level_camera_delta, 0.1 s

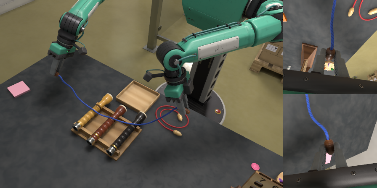R -301 696 767, -37 87 -34, -33 -46 -82, 18. L 192 633 545, 35 92 -17, 43 0 90, 18. Camera 883, 5 72 69, 100 -8 0

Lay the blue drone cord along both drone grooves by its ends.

R500500500500500500482 L506508504500500500482
